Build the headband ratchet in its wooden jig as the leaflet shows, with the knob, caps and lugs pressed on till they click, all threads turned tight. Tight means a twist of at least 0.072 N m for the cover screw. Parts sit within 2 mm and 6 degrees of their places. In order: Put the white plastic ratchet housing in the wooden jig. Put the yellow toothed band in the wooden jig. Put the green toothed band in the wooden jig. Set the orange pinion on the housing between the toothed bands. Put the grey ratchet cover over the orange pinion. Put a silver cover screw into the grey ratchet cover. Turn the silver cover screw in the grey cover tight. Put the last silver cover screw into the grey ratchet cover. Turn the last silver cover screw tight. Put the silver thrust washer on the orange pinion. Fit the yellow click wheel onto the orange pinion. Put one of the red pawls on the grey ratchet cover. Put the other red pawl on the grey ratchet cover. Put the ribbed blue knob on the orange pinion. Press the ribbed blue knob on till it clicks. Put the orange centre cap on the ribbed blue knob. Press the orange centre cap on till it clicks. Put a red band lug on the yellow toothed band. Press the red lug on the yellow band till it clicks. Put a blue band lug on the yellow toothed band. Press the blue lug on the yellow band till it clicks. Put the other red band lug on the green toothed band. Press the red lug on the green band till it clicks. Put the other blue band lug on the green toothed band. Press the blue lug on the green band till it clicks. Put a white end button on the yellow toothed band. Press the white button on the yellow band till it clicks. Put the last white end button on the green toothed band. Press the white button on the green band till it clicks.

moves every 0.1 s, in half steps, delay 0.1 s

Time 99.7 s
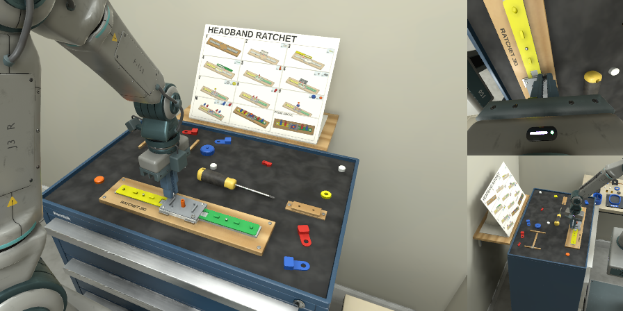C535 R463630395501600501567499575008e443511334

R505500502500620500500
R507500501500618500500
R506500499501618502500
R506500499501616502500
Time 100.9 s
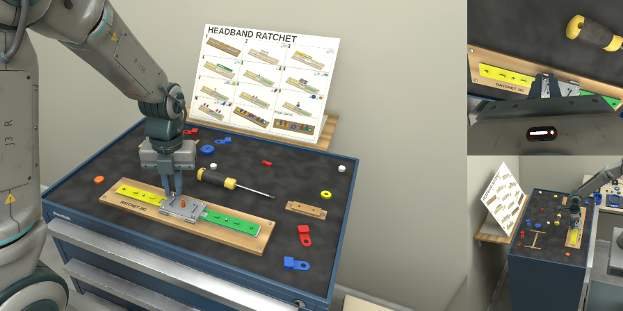C535 R464630395500600501599500510014e441511335

R494498496500382500500
R496500495500384500500
R497500495500404500500
R498500496500440500486
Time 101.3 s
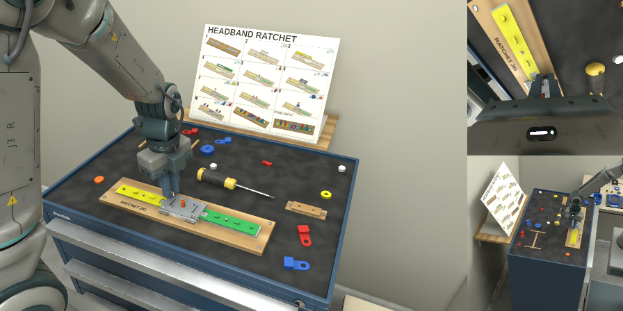C535 R462630394501600501547499588014e443510334

R500500500500512500500
R504500503500582500500
R504500505500614500500
R506500504500620500500
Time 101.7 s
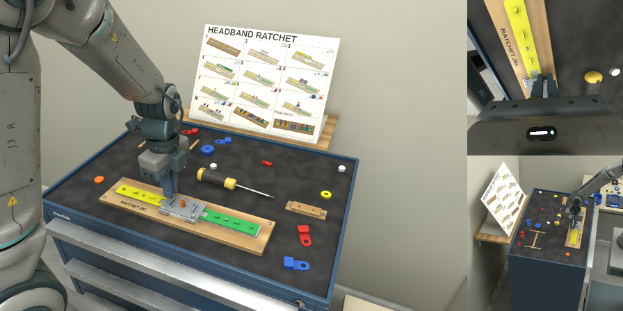C535 R463630395501600501566499575008e442511334

R508500503501620502500
R507500501501620502500
R506500499500618500500
R508500498500614500500
